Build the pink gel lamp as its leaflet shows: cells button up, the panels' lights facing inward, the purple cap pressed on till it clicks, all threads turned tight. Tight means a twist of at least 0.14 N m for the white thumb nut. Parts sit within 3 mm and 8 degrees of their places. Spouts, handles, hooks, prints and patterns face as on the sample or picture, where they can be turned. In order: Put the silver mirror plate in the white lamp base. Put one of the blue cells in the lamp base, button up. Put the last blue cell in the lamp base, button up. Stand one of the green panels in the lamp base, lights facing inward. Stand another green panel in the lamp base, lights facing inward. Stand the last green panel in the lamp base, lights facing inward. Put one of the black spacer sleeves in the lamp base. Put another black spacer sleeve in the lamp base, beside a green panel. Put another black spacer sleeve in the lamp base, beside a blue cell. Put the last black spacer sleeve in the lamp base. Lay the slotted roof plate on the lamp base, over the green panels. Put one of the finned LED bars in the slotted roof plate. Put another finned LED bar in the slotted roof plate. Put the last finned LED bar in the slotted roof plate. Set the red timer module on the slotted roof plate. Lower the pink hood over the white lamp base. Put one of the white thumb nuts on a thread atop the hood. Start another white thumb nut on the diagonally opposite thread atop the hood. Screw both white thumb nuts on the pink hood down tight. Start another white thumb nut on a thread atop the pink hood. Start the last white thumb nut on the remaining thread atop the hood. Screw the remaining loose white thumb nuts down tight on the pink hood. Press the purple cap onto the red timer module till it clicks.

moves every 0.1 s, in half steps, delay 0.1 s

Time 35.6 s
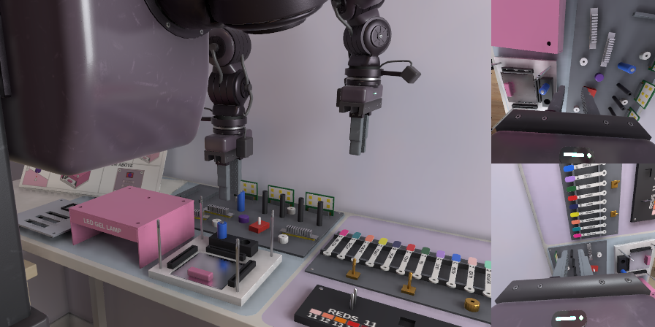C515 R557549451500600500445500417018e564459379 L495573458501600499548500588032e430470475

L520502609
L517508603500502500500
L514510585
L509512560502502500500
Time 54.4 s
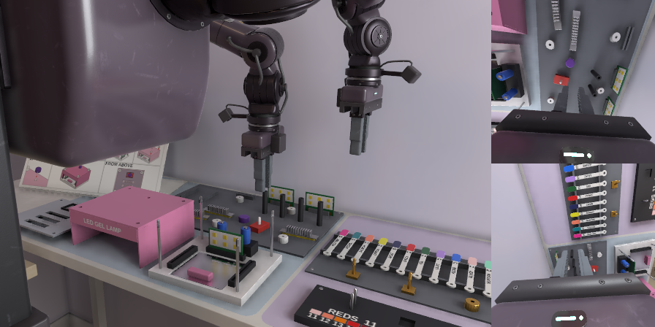C515 R557549451500600500445500417018e564458379 L514573472501600504549496587018e447473468

L545508600504502498500e556528467
L534510572e552532465
L518512543
L507506518
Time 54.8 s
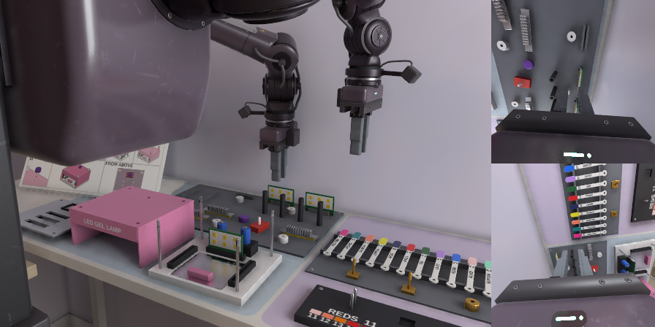C515 R557549451500600500445500417018e564458379 L523576491502600505550495586018e456478462

hold
hold
hold
hold
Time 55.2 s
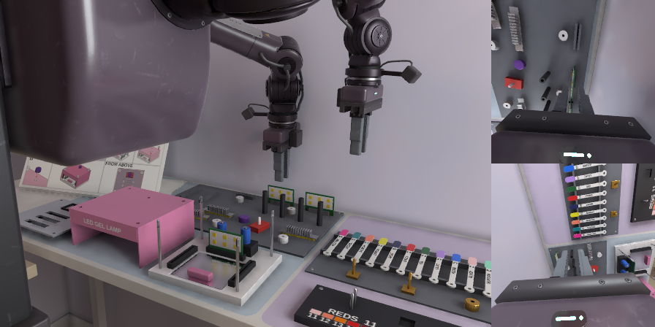C515 R557549451500600500445500417018e564458379 L524576493503600505550494586018e457479461

hold
L494500498
hold
hold
L496498496
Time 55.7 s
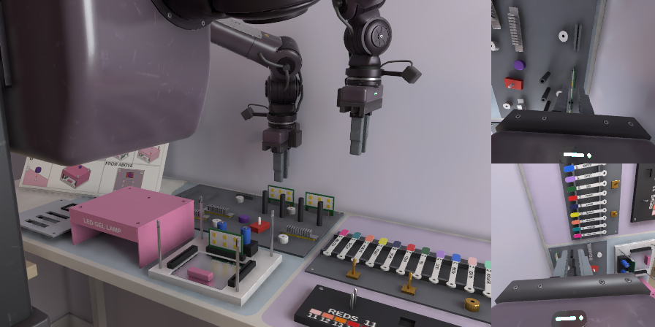C515 R557549451500600500445500417018e564458379 L524577493503600506550494586018e457479462

hold
L496500498
L496518500
L498540500
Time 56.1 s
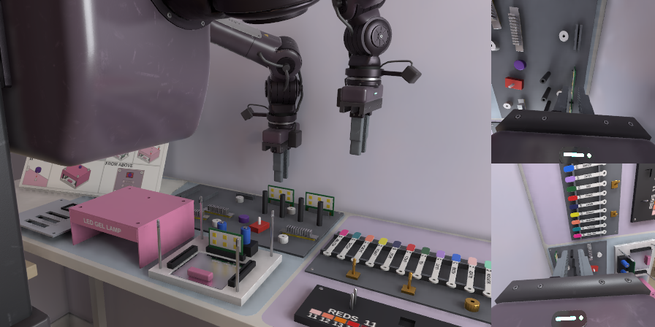C515 R557549451500600500445500417018e564458379 L523577493503600506550494586018e457480461

L498548500
L498540500500500500482
L496524498
hold
